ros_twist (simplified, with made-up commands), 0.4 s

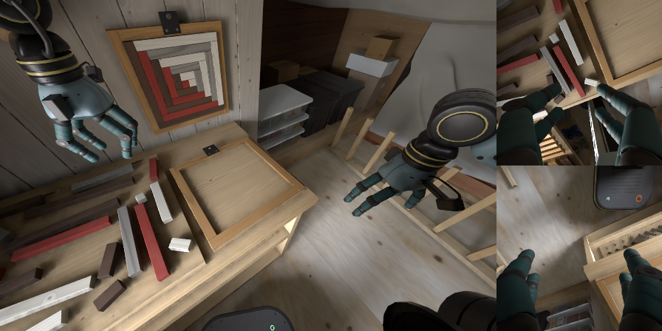R 310 -351 210, 0 0 -100, 0 100 0, 112, tips 19 -66 131, 19 66 131, -19 66 131, -19 -66 131. L 439 216 335, 0 0 -100, 0 -100 0, 44, tips 19 30 131, 19 -30 131, -19 -30 131, -19 31 131. Base. Head -9 46. Camera 133 -12 564, 69 -10 -72, -15 -99 0

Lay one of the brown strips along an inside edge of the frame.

right_twist: {linear: {x: 0.000, y: 0.001, z: 0.000}, angular: {x: 0.00, y: 0.00, z: 0.00}}
right_gripper: {position: 0.112}
right_thumb: {thumb_x: 0.000, thumb_y: 0.000, thumb_z: 0.000}
right_index: {index_x: 0.000, index_y: 0.000, index_z: 0.000}
right_middle: {middle_x: 0.000, middle_y: 0.000, middle_z: 0.000}
right_ring: {ring_x: 0.000, ring_y: 0.000, ring_z: 0.000}
left_twist: {linear: {x: 0.000, y: 0.001, z: 0.000}, angular: {x: 0.00, y: 0.00, z: 0.00}}
left_gripper: {position: 0.044}
left_thumb: {thumb_x: 0.000, thumb_y: 0.000, thumb_z: 0.000}
left_index: {index_x: 0.000, index_y: 0.000, index_z: 0.000}
left_middle: {middle_x: 0.000, middle_y: 0.000, middle_z: 0.000}
left_ring: {ring_x: 0.000, ring_y: 0.000, ring_z: 0.000}
cmd_vel: {linear: {x: 0.041, y: 0.043}, angular: {z: -0.246}}
head: {pan: 0.00, tilt: 0.00}
